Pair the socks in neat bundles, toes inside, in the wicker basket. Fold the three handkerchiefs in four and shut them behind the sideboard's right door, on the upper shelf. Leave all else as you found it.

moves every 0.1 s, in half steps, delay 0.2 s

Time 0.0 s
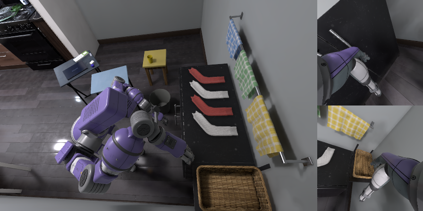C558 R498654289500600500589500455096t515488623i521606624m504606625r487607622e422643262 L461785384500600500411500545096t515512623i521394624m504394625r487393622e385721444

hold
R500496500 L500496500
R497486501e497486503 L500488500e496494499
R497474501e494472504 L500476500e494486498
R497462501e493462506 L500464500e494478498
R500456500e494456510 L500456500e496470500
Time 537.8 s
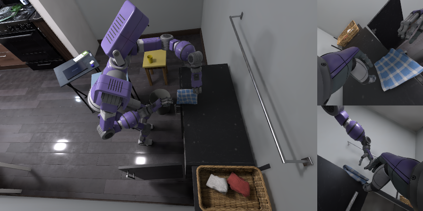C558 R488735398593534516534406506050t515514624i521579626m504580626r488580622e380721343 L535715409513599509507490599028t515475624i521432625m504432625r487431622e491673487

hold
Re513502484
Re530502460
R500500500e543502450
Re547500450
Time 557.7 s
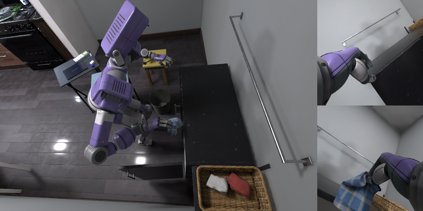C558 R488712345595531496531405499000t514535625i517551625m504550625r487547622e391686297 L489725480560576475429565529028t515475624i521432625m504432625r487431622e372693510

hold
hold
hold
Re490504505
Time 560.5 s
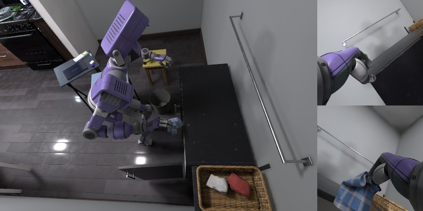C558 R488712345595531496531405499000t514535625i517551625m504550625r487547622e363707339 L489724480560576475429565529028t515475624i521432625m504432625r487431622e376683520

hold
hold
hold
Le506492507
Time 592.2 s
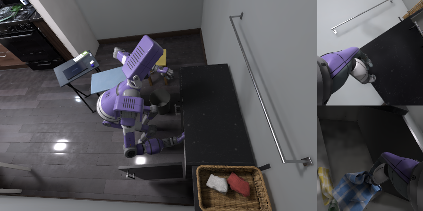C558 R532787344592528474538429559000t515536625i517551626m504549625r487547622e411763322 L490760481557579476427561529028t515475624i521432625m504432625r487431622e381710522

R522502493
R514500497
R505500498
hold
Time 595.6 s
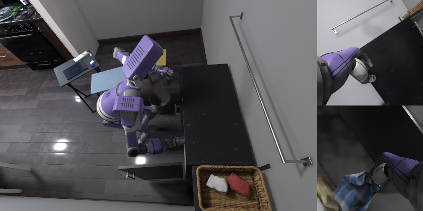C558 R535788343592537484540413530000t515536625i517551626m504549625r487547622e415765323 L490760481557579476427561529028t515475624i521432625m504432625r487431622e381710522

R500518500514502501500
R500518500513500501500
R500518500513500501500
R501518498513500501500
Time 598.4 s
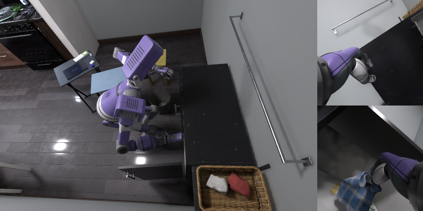C558 R514788347583555497555417498000t515536625i517551625m504549625r487547622e392761330 L490760481557579476427561529028t515475624i521432625m504432625r487431622e381710522

hold
hold
hold
Re504496491
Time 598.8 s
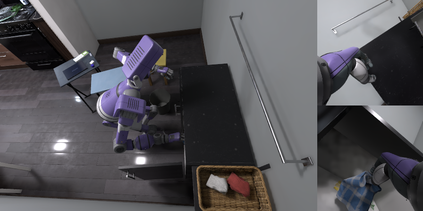C558 R513788347583556497556417498000t515536625i517551625m504549625r487547622e391761330 L490760481556579476427561529028t515475624i521432625m504432625r487431622e381710522

Re507492477
R498500499e510488469
R485500501500500504500e492486482
R468498505501500509500
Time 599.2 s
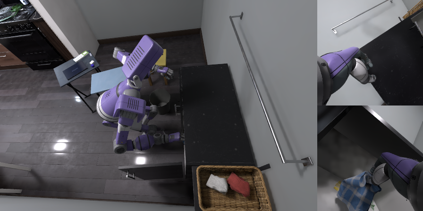C558 R513788347583556497556417498000t515536625i517551625m504549625r487547622e392759326 L490761481556579476427561529028t515475624i521432625m504432625r487431622e381710522

R457498507500500511500
R455498506500500511500
R457498507500500511500
R457500507500500511500
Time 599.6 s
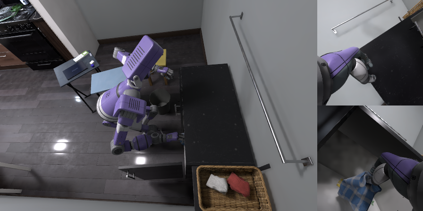C558 R505788348578562497562422498000t515536625i517551625m504549625r487547622e384755327 L490760481557579476427561529028t515475624i521432625m504432625r487431622e381710522

R473510504501500513500
R489522502502500518500
R499526502501500520500
R503526503501500520500
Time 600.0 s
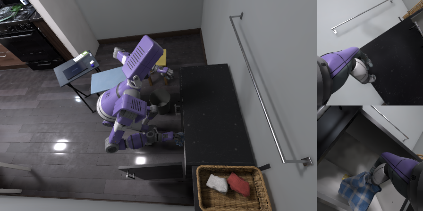C558 R498789349572569498569428497000t515536625i517551625m504549625r487547622e378753330 L490760481557579476427561529028t515475624i521432625m504432625r487431622e381710522

R501528503503500520500
R499530502502500522500
R500520500501500515500
R500508500
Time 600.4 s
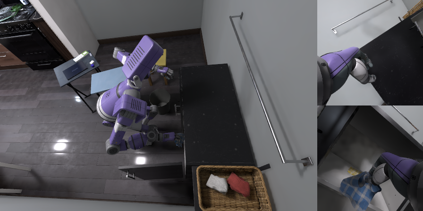C558 R498796349561579498579439497000t515536625i517551625m504549625r487547622e384751321 L490760481557579476427561529028t515475624i521432625m504432625r487431622e381710522

hold
hold
hold
R502512501501500509500
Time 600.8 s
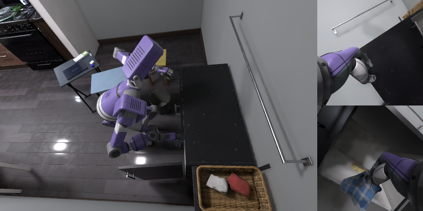C558 R498798349558582498582442497000t515536625i517551625m504549625r487547622e386751320 L490760481557579476427561529028t515475624i521432625m504432625r487431622e381710522

R502524501502500518500
R502530501500500522500
R501530503500500522500
R501530503500500522500
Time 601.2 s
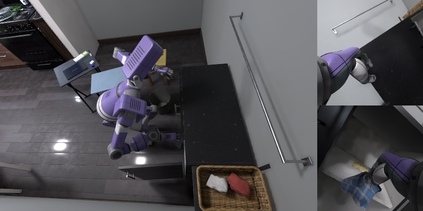C558 R498801350551586499586449496000t515536625i517551626m504549625r487547622e391749314 L490760481556579476427561529028t515475624i521432625m504432625r487431622e381710522

R500528500500500522500
R500528500502500522500
R502526501502500518500
R502516501500498511500
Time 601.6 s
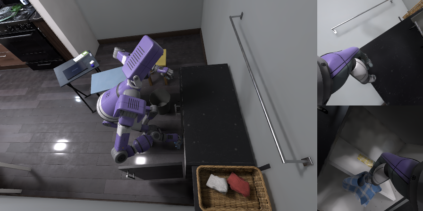C558 R497808350536593498593464496000t515536625i517551626m504549625r487547622e400749309 L490760481556579476427561529028t515475624i521432625m504432625r487431622e381710522

R499506502
hold
hold
hold
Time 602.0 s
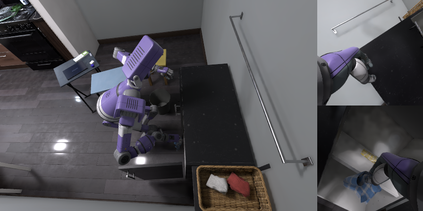C558 R497811350530596499595470497000t515536625i517551626m504549625r487547622e402749308 L490760481557579476427561529028t515475624i521432625m504432625r487431622e381710522

hold
hold
hold
hold
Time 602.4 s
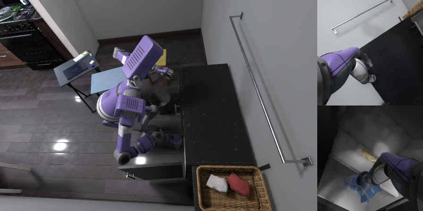C558 R497811350530595499595470497000t515536625i517551626m504549625r487547622e402749308 L490760481556579476427561529028t515475624i521432625m504432625r487431622e381710522

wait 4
Re481514522
Re462528548
R500500500e456536562
Re459534566
R500500500500502500500e465532568
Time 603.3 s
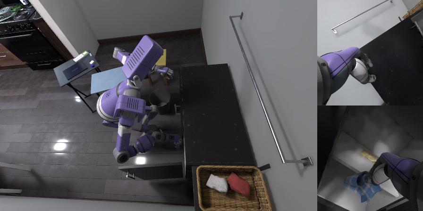C558 R497811350529596499596471497000t515536625i517551626m504549625r487547622e396754316 L490760481557579476427561529028t515475624i521432625m504432625r487431622e381710522

Re471530570
R500500500500500500500e475528570
Re480526569
Re487520555
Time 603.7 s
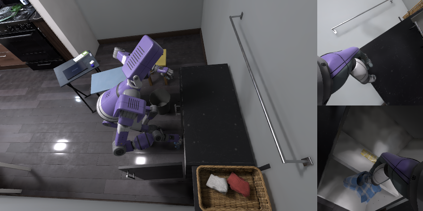C558 R497811350529596499596471497000t515536625i517551626m504549625r487547622e389760330 L490760481557579476427561529028t515475624i521432625m504432625r487431622e381710522

hold
hold
hold
R513502499
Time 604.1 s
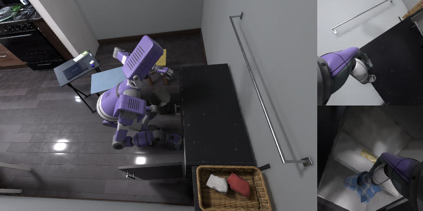C558 R497811350529596499596471497000t515536625i517551626m504549625r487547622e387762337 L490760481556579476427561529028t515475624i521432625m504432625r487431622e381710522

R529504498501500503500
R533506498
R533506498499500502500
R533506498499500504500
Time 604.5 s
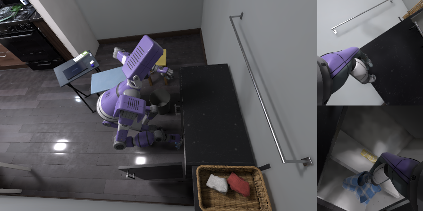C558 R501812350528596500596472497000t515536625i517551626m504549625r487547622e392765336 L490760481556579476427561529028t515475624i521432625m504432625r487431622e381710522

R533504498
R531504497501500503500
R529504498
R520502499
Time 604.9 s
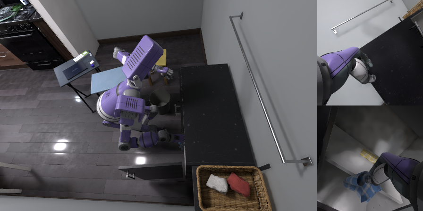C558 R508813350527596499596473497000t515536625i517551626m504549625r487547622e400768335 L490760481556579476427561529028t515475624i521432625m504432625r487431622e381710522

hold
hold
hold
R513502501499500502500
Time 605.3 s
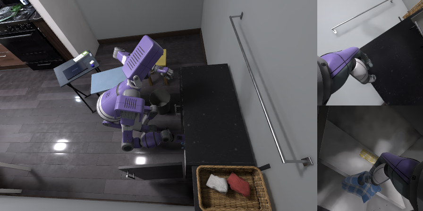C558 R511814350526597500597474497000t515536625i517551626m504549625r487547622e402768335 L490760481557579476427561529028t515475624i521432625m504432625r487431622e381710522

R526504499
R533504498501500503500
R531504497501500503500
R531504497499500502500
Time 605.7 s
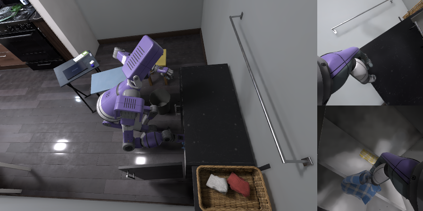C558 R515814350525597499597475497000t515536625i517551626m504549625r487547622e408770335 L490760481556579476427561529028t515475624i521432625m504432625r487431622e381710522

R530502499499500502500
R530502499
R529502498501500503500
R518502498
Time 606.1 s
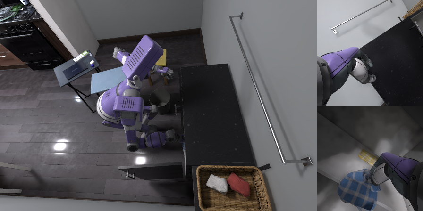C558 R523815349523597499597477497000t515536625i517551626m504550625r487547622e415771335 L490760481556579476427561529028t515475624i521432625m504432625r487431622e381710522

hold
hold
hold
R513502501
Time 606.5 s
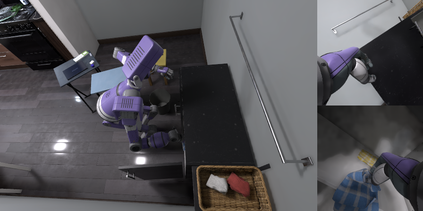C558 R525815349522598500597478496000t515536625i517551626m504550625r487547622e417771334 L490760481557579476427561529028t515475624i521432625m504432625r487431622e381710522

R526504499499500502500
R530504499
R531502497499500502500
R531502497501500503500
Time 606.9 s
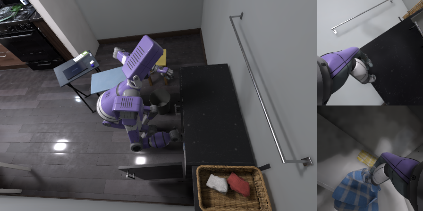C558 R529816349521598499598479497000t515536625i517551626m504550625r487547622e422772335 L490760481556579476427561529028t515475624i521432625m504432625r487431622e381710522

R529502498501500503500
R515502499
R506500500
R500500500
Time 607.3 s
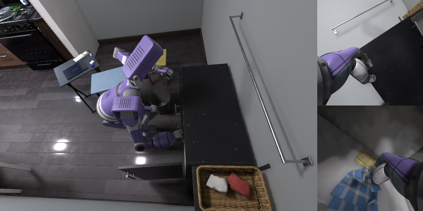C558 R535816349520598500598480497000t515536625i517551626m504550625r487547622e428772335 L490760481556579476427561529028t515475624i521432625m504432625r487431622e381710522

hold
hold
R505502498499500504500
R511504498500500506500
R516504498501500509500
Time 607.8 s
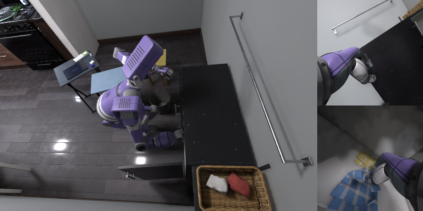C558 R535817349519598499598481497000t515536625i517551626m504550625r487547622e429772335 L490760481557579476427561529028t515475624i521432625m504432625r487431622e381710522

R513504499501500509500
R513502499502500507500
R513504499502500507500
R514504497499500508500
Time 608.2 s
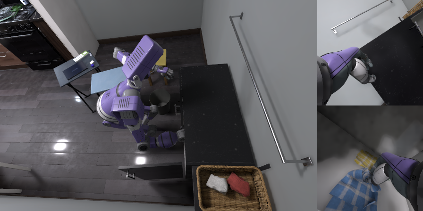C558 R538817349513599500599487496000t515536625i517551626m504550625r487547622e434771335 L490760481556579476427561529028t515475624i521432625m504432625r487431622e381710522

R513504499499500508500
R513504499502500507500
R513504499502500507500
R509502499
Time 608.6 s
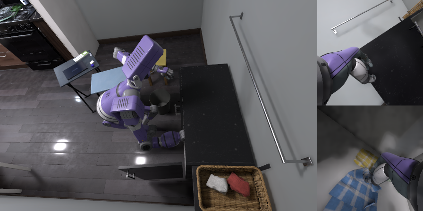C558 R540818348508600500600492497000t515536625i517551626m504550625r487547622e440770335 L490760481557579476427561529028t515475624i521432625m504432625r487431622e381710522

R504502500499500502500
R500502500
hold
Rt503525490m500493496
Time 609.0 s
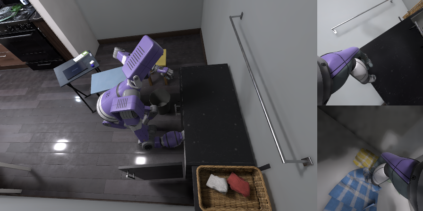C558 R542819348505600500600495496000t515536625i517551626m504550625r487547622e442770335 L490760481557579476427561529028t515475624i521432625m504432625r487431622e381710522

R500500500t502517493i503492496m500499498r500505500
Rt501502498i503504500m500510500r499515501
Rt500491499i502515500m501513500r500517500
Rt499488500i501517500m501515500
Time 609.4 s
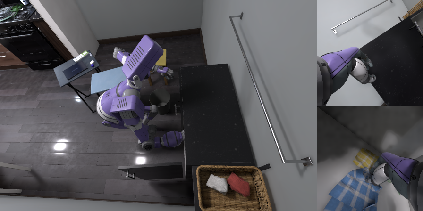C558 R542819348505600500600495496001t516537624i520553625m504553625r487553622e442770335 L490760481557579476427561529028t515475624i521432625m504432625r487431622e381710522

Ri501512500r501508499
Rt500496501i501504500
Ri500499500m500501500
R500498500i500499500
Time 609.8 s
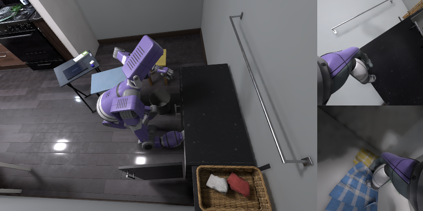C558 R542819348505600500600495496027t515526624i521568626m504568625r488567621e442770335 L490760481557579476427561529028t515475624i521432625m504432625r487431622e381710522

Rt500501500
R500498500
R500498500
R500496500
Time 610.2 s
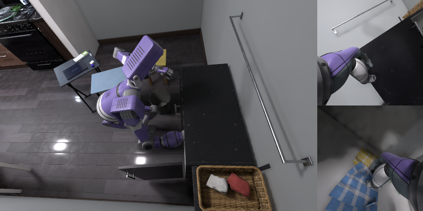C558 R542818348505600500600495496026t515526625i521567626m504568625r488568621e442770335 L490760481556579476427561529028t515475624i521432625m504432625r487431622e381710522

R501492498501500498500
R503486499500500496500
R502484501500500496500
R502484501500500496500
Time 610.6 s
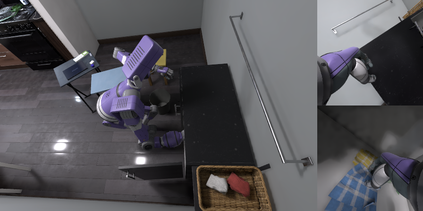C558 R542816348506600500600494496026t515526625i521567626m504568625r488568621e441770335 L490760481557579476427561529028t515475624i521432625m504432625r487431622e381710522

R503484499500500496500
R503482499500500496500
R498482499499500491500
R494480498499500485500
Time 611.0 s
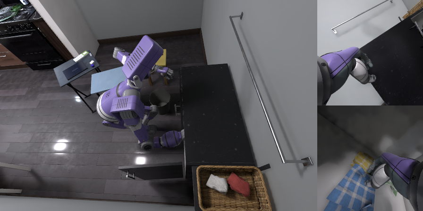C558 R543812348511599500599489497026t515526625i521567626m504568625r488568621e441770334 L490760481557579476427561529028t515475624i521432625m504432625r487431622e381710522

R493478497500500483500
R492478499498500482500
R492478499498500482500
R492480499500500483500
